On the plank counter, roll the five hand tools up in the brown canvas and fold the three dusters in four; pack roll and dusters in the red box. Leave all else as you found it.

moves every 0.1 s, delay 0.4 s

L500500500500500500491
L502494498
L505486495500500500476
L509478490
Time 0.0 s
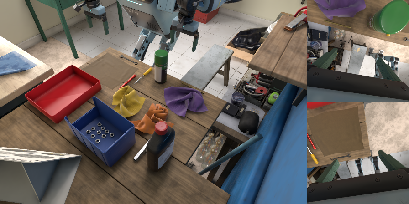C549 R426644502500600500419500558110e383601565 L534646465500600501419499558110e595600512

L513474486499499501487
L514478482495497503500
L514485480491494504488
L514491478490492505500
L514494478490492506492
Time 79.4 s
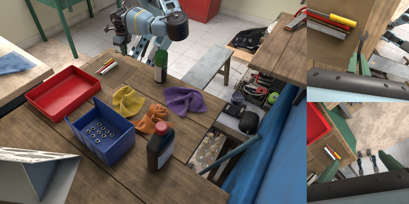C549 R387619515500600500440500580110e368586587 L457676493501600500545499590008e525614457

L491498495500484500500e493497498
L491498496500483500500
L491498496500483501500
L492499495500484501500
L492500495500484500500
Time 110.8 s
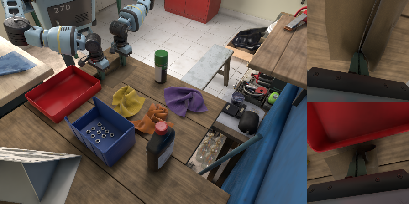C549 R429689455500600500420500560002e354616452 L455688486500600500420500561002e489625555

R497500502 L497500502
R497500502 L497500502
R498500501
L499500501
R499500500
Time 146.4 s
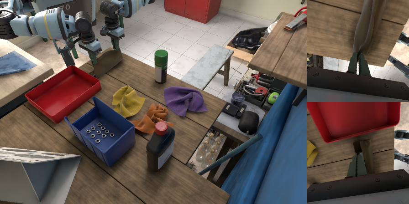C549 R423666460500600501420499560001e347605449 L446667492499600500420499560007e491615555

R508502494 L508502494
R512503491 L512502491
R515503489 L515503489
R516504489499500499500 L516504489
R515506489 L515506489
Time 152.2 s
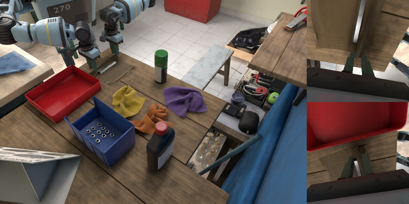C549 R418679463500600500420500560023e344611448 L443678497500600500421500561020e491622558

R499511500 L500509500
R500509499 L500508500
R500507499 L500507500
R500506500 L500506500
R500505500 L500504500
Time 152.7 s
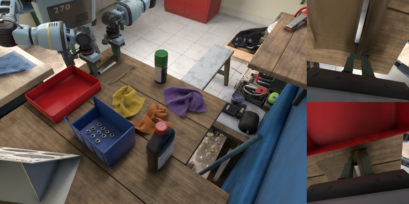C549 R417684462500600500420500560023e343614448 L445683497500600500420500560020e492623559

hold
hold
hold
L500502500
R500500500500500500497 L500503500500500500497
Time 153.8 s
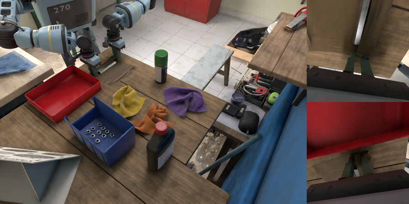C549 R417688462501600500420500560020e343616448 L445687497500600500420500560017e491625559

R501500500 L501500500
R501500499500500500497 L501500499500500500497
R502500499 L502500499
R502500499500500500497 L501500499500500500497
R502500499 L501500499
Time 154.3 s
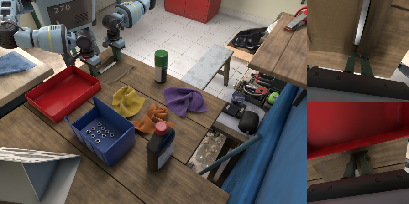C549 R417688462501600500420500560014e343616448 L445687497500600500420500560014e491625559

R501500499500500500497 L501500499500500500497
R501500499
R501500499 L501500499
R502500498 L502500499
hold
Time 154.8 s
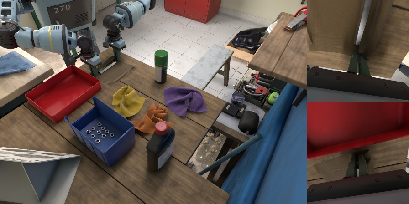C549 R418688461500600500420500560007e344616449 L445687497500600500420500560006e491625559

R502500499 L501500499
L501500499
R501500499
hold
hold
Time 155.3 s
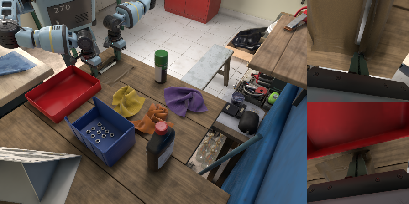C549 R419688460500600500420500560002e344616449 L446687497500600500420500560002e491625559

hold
R500498500 L501498500
R500495500 L501496500
R500493499 L500494500
R501492499 L500492500
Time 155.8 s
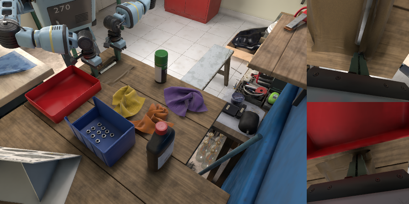C549 R420688460500600500420500560002e345616449 L446687496500600500420500560002e491625559

R501492499 L501492499500501500500
R501491499501500501500 L502493499
R502492499502500502500 L502493499501500501500
R503492499502500503500 L502492498502500502500
R503493498502500503500 L503493497502500503500
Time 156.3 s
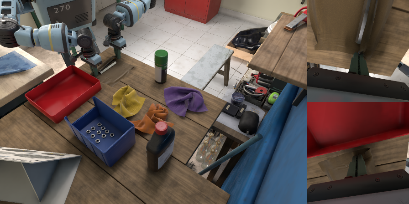C549 R420685460501600500420500560002e345615449 L447684496500600500420500560002e492624559

R504494497502500503500 L504494497502500504500
R503495497502500503500 L503494498503500504500
R503495498502500503500 L503495498503500503500
R502496498502500503500 L502496498
R502497499 L502497499501500501500
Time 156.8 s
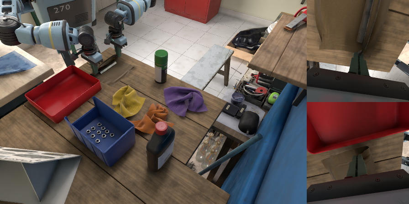C549 R421681459496600503420495560002e347613449 L448680495497600502421496561002e492622559

hold
hold
hold
hold
hold
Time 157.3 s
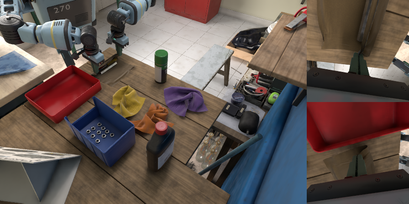C549 R422679458492599506421490560002e351612450 L449678494492600506421490561002e492622558

R501500499501500501500 L501501499501500501500
R501500498502500502500 L502501498501500503500
R502501498503500503500 L503501498502500504500
R503501498503500504500 L504501498503500504500
R504501497503500504500 L504502498503500504500
R504502497503500504500 L504502498503499504500
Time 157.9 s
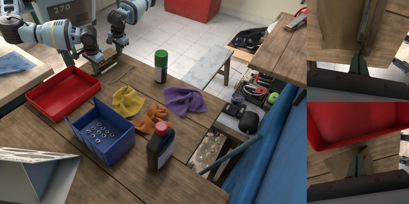C549 R422678458492599507421489560002e351612451 L449678494492599507421490560002e492622558

R503502497503500504500 L504502498503499504500
R503502497503500505500 L503502497503500504500
R502502497503500505500 L503502498503500504500
R502503498503500504500 L503502498503500505500
R502503498503500504500 L503503498504500505500
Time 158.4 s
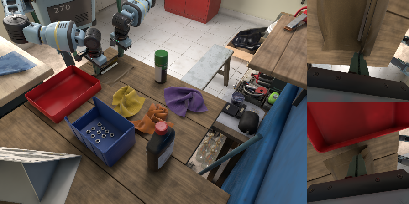C549 R424679456485598512422481559002e356613453 L451679493485598511422481559002e491623558

R502503498503500505500 L502504499504500505500
R502504498503500505500 L502504499504500504500
R502504498503500505500 L503504499503500504500
R502504498503500504500 L502504498503500504500
R502503499503500503500 L502503499503500504500
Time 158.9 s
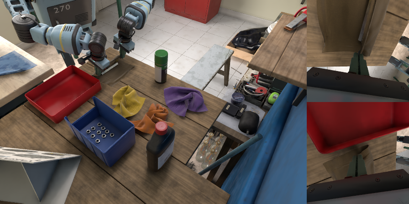C549 R425680455477596518424471558002e363615457 L453680492476596517424471558002e490624556

R501502500502500503500 L501502499502500503500
R500501500501500502500 L501501499501500502500
R500501500501500501500
L500500500
hold
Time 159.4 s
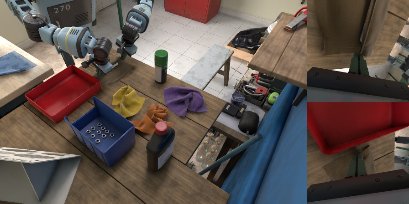C549 R426682454469592524427461556002e371617463 L454682491469592523426461555002e488626554

hold
hold
hold
hold
hold
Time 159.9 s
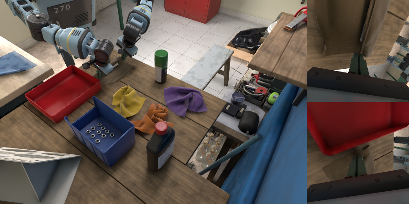C549 R426683454467591525428459555002e372618465 L454682491467591524427459555002e487627554

R501500499 L501501500
R501501498
R501502498 L502502500
R501502498 L502502500
R501502498 L502503500
R501503499 L502503500
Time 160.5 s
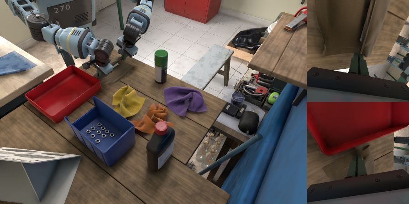C549 R426683454468591525427459555002e373618465 L455682491467591524427459555002e487627554

R500504499499500500500 L501503500
R500503499 L500503500
R499503499 L500503500
R500503500 L501503500
hold
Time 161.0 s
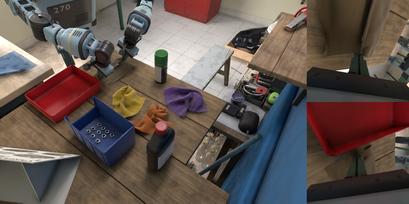C549 R427684453468591525427459555002e374618466 L455684491467591524427459555002e487627554

R500501500 L500502500
hold
hold
hold
R499501500500500499500 L500500501500501499500e501496499
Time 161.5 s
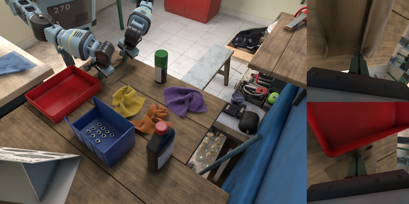C549 R427685453468591524427460556002e374619467 L456685491467591524427459555002e487628554

R498502500 L500501501500501498500
R498502500499500498500 L499502501499500498500
R498502501498500497500 L499502501498500498500
R498502501498500497500 L499502502498500497500
R498502501498500498500 L498502502498500497500
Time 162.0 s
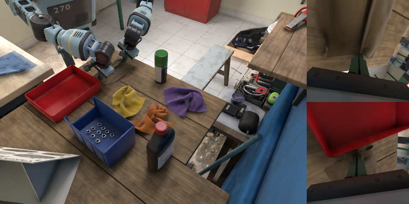C549 R427686453468592524427460556002e374619466 L456686491468592524427460556002e487627553

R498503501498500497500 L498502502498500497500
R498502502498499497500 L498502502498500497500
R497501502498500498500 L498502501
R498501502498500498500 L498501501499500498500
L499501501499500498500
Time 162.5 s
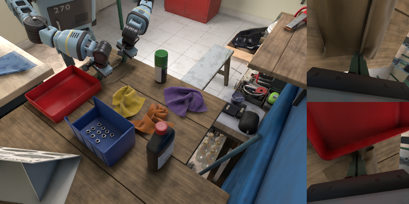C549 R426687454472594522426465557002e369619462 L455687492472594521426465557002e488627555

R499501500500500499500
hold
hold
hold
R501500499500500500507 L500500500500500500510
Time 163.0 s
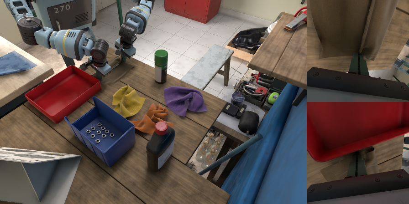C549 R425688454476595518424470557002e364619459 L454687492476595519424470558002e489627556

R502500498499500500512 L502500499500500500512
R503499498 L503499498
R503498498500500500500 L503499497
R503498498 L502498497
R503498498 L502498498
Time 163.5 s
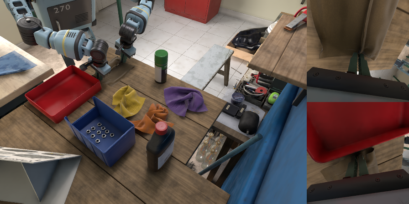C549 R425688454477595519424470558014e364619458 L454687492476595519424470558013e489627556

hold
hold
hold
R502495499499500499503 L502495499499500499503
R504490497498500498504 L504491497498500498504
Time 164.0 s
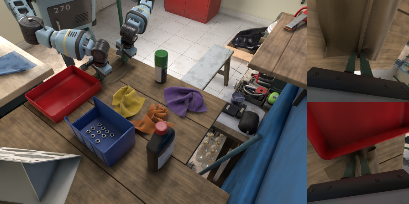C549 R427687453476595518424470558014e366619460 L455687491476595519424470558014e489627555

R507486496497500497500 L507487494496500497500
R511486495497500496500 L509487491496500495503
R516489494495500494500 L511488488495500493500
R519493494494500492505 L512493486494500492500
R521496494494500491500 L513495485493500492500
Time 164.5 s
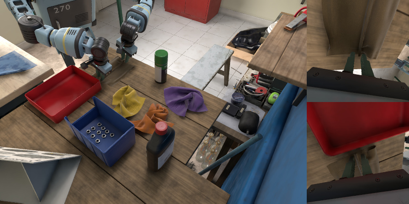C549 R428684452478596516423473558018e366617459 L456684490478596517424473558018e489626555

R521497494494500491500 L513496484493500492503
R519499494494500492500 L512499486494500492500e499492496
R516500493495500494500 L511501488496500494500
R512501494496500496500 L509501491497500496500
R508502496498500497500 L507502495498500497500
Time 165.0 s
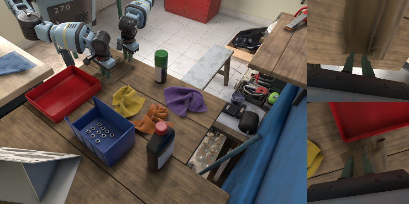C549 R437680449491599507421489560023e367614460 L463679483491599506421489560024e489621554

R504502498499500498500 L504501498
hold
hold
R501503499 L500503499
R502505499 L500506499
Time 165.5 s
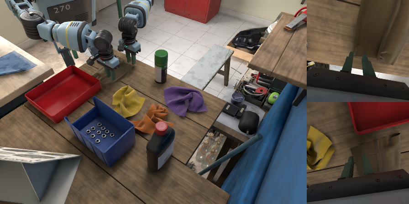C549 R444680446500600500420500560023e369613461 L468680478500600500421500561024e489619553

R503508498 L500509499
R503509497500500500497 L499509499500500500497
R503510497 L499510499
R503510497 L500510499
R503510497 L500510500500499500500
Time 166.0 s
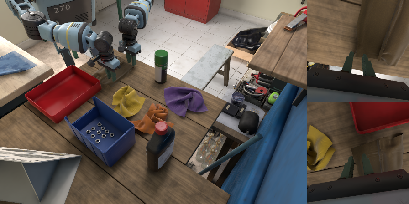C549 R444681446500600500420500560023e370614462 L468682478500600500421500561024e488620552

R502508497 L500508500
R502505499 L500506499
R502504499 L500504499
hold
hold
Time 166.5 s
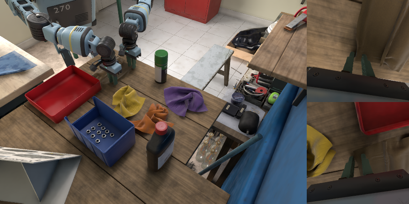C549 R446687444500600500420500560020e373617465 L467687478500600500420500560021e487623552

hold
R500500500
R500502500 L500502500
R500503500 L501503500
R500503500 L500503500
R500503500 L500503500
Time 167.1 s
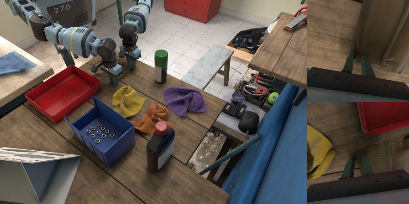C549 R447688444500600500420500560020e374618466 L467688477500600500420500560021e487624552

R500503500
R500504500500500500496 L500503500500500500495
hold
hold
hold
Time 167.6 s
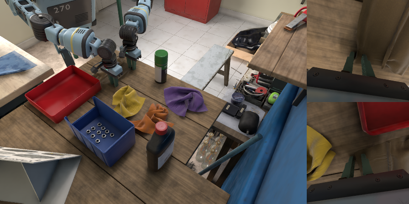C549 R447689444500600500420500560020e374619466 L468689477500600500420500560021e487624552

L500504500
hold
R500503500 L501503500
hold
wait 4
R500504500
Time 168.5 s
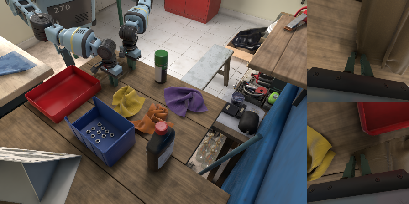C549 R446689444500600500420500560016e374619467 L467689477500600500420500560016e487624552

hold
hold
R500503500
hold
hold
R500504500
hold
hold
R500503500
hold
hold
R500504500
hold
hold
R500503500 L500504500
hold
R500504500
L501503500
hold
hold
R500503500
hold
hold
R500504500
hold
hold
L500504500
R500503500
hold
R500504500 L501503500
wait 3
R500503500
hold
R500504500
hold
R500503500500500500496 L500504500500500500496
R499504501 L499504501
R498504501500500500496 L499503501500500500496
R498503501 L499503502
R498503501501500500497 L498504502500500500497
R497504501 L498504502
R497504501 L498503502
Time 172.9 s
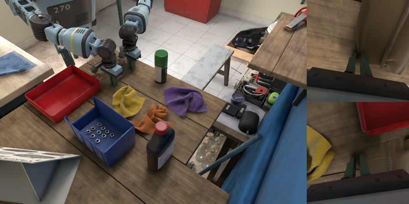C549 R446689444500600500420500560008e374619466 L467689478500600500420500560009e487624552

R497503502 L498503502
L498504502
R498503502 L497504502
R498504502
R498503501 L499503502
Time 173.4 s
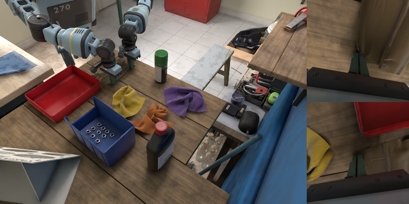C549 R445689445500600500420500560002e373619465 L466689478500600499420501560002e487624552

hold
L499503501
hold
hold
R499500500 L499500501
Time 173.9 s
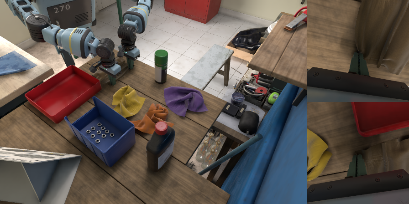C549 R445689445500600500420500560002e371619464 L466689479500600499420501560002e487624553

R498496500500500501500 L499497501
R498490500 L499493501
R498486501 L498489502500501500500
R498485502 L498488502
R497486502 L498488502
R496486502 L497489502
R496486503 L496489503
R495487504499500499500 L496490504500500499500
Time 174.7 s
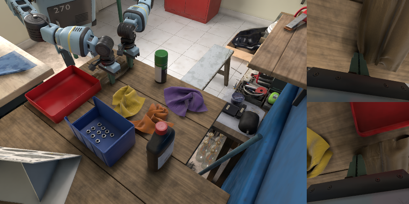C549 R444686446500600500420500560002e370617463 L465686479500600500420500561002e488623553

R493489505498500498500 L496490504499500498500
R492489505498500498500 L494491504498500498500
R492490505499500498500 L494491504498500498500
R492491506499500498500 L494492505499500498500
R492491506498500498500 L493493505499500498500
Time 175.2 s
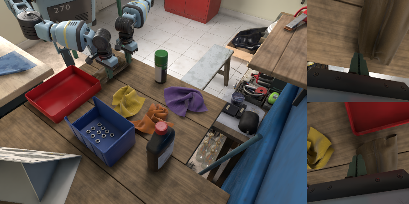C549 R442678447500600499420500560002e366612459 L463680481501600500421501561002e489621554

R492491506498500497500 L493494506498500497500
R491492507498500497500 L493494506498500497500
R490494508498500497500 L492495506498500497500
R490495508498500498500 L492495506498500497500
R489496507498500497500 L492496507498500497500e502496502
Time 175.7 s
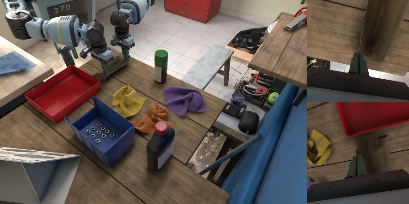C549 R438673450504600496420506560002e359609454 L460675483505600496421506561002e491619555

R489496508498500497500 L492497507498500497500e501494500
R489498508498500497500 L491498506498500497500
R490499508498500497500 L491499506498500497500
R489500508497500497500 L491500507497500497500
R489501508497500496500 L491501507497500496500
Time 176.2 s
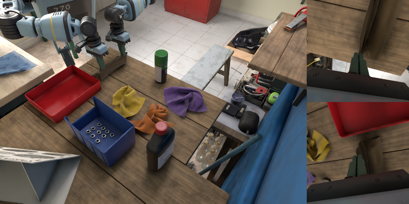C549 R433669454510599492421513560002e351607450 L456672486510599492421513560002e492617556

R490503508497500496500 L491502507497500496500
R490504507497500496500 L491503507497500496500
R490505507497500497500 L492504506497500496500
R490505508497500496500 L492504506497500496500
R490506507497500496500 L492505506497500496500
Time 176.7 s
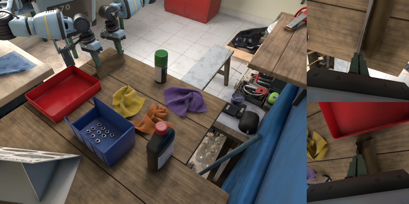C549 R427668459517598487422521559002e343606448 L451672490517598487422521559002e492616557

R491507506497500496500 L492506506497500496500
R492509506497500496500 L493507505497500496500
R492510506497500496500 L494507504497500496500
R493510506497500496500 L495508504497500495500
R493510505496500495500 L495508504497500495500
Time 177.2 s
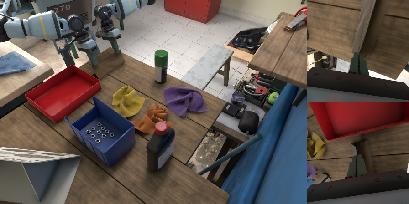C549 R422671463524595481424530557002e337607446 L447674493524595481424530558002e491618556

R494511504496500495500 L495509504497500496500
R495512503497500496500e495506500 L495508503497500496500
R496512502498500497500 L497508503497500496500
R497510502498500497500 L498507502498500497500
R498508502498500498500 L498506502499500498500
